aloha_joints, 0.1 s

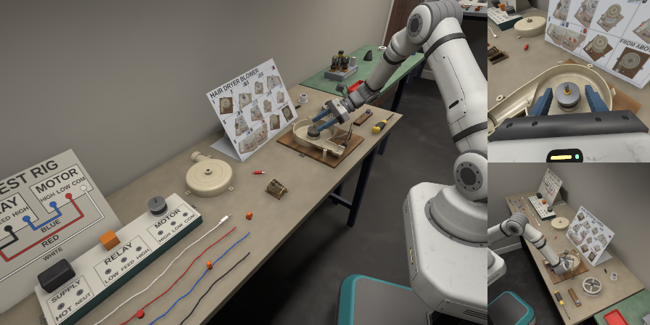R joints 64 50 98 73 62 36, 476 -421 73, 77 35 -54, 42 -91 1, 61. Torso joints 555. Base. Camera 395 581 701, 31 -70 -64, -94 -34 -8
[1.114, 0.880, 1.717, 1.271, 1.078, 0.622, 0.56, 0.555, 0.000, 0.000, 0.000]

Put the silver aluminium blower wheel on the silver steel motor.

[1.170, 0.853, 1.704, 1.283, 1.067, 0.673, 0.35, 0.554, 0.000, 0.000, 0.000]
